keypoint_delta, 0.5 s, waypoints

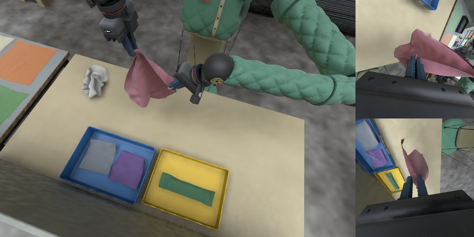R -131 399 410, 16 99 -6, 32 0 95, 13. L 1 530 367, -63 75 21, -71 -67 24, 3. Base. Camera 847, 3 92 40, 100 -4 0

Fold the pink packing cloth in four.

R500500500502500506498500494 L500500500504503499497497501 B500500500
